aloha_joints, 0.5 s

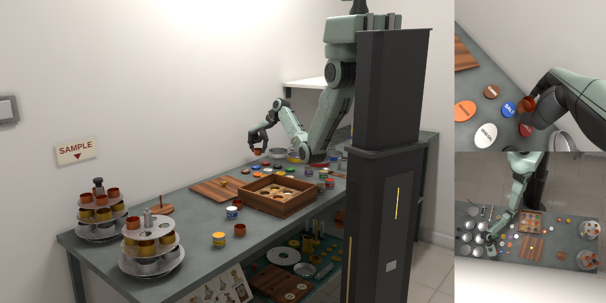R joints 9 25 97 23 -93 -34, 685 1 101, 1 0 -100, 84 54 0, 21, tips 19 27 149, 20 82 150, 9 53 77, -13 49 70. Torso joints 634. Camera -949 967 657, 86 -42 -28, -44 -89 -4
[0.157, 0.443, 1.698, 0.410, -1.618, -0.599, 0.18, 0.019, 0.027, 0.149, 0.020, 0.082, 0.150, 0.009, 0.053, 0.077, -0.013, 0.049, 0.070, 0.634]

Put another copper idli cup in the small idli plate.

[-0.054, 0.339, 1.967, 0.380, -1.753, -0.474, 0.05, 0.020, 0.038, 0.147, 0.021, 0.072, 0.148, 0.009, 0.054, 0.076, -0.013, 0.052, 0.068, 0.634]
